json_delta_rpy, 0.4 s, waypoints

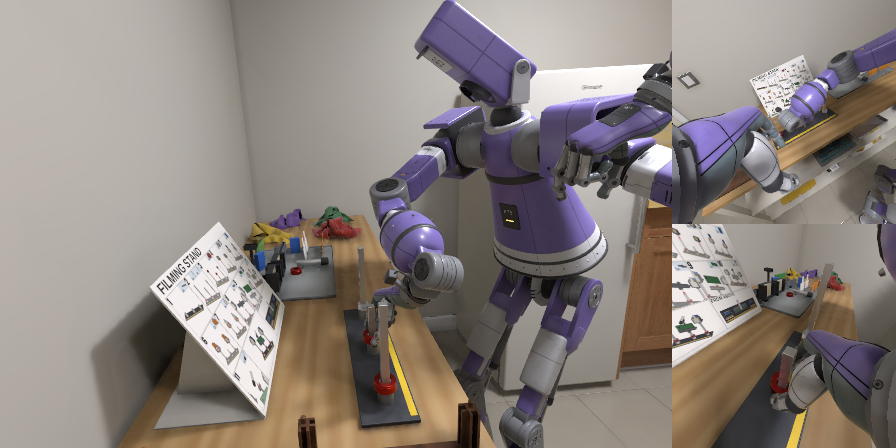R 494 25 853, 42 -11 -90, -26 -96 0, 20, tips 15 22 124, 15 71 125, 7 43 65, -10 42 57. L 259 294 1163, -13 -21 -97, -86 50 0, 29, tips 15 -16 124, 15 -78 125, 7 -43 74, -10 -40 66. Base. Camera 857 626 1283, -43 -87 -25, -89 46 -6

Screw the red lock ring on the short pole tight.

{"right": {"position": {"x": -0.9, "y": 1.7, "z": 0.4}, "rotation": {"roll": -0.2, "pitch": 0.0, "yaw": -19.0}, "grip": 0.23, "thumb": {"thumb_x": -2.7, "thumb_y": -2.1, "thumb_z": 0.0}, "index": {"index_x": 0.0, "index_y": 2.1, "index_z": 0.3}, "middle": {"middle_x": 0.0, "middle_y": 0.0, "middle_z": 1.0}, "ring": {"ring_x": 0.0, "ring_y": 0.0, "ring_z": 1.0}}, "left": {"position": {"x": 0.0, "y": 0.1, "z": -0.1}, "rotation": {"roll": -0.1, "pitch": 0.0, "yaw": 0.0}, "thumb": {"thumb_x": -0.6, "thumb_y": 0.5, "thumb_z": 0.0}, "index": {"index_x": 0.0, "index_y": -0.1, "index_z": 0.0}, "middle": {"middle_x": 0.0, "middle_y": 0.1, "middle_z": -0.4}, "ring": {"ring_x": -0.2, "ring_y": 0.2, "ring_z": -0.8}}, "base": {"forward": -0.1, "left": 0.0, "turn_left": 0.0}}
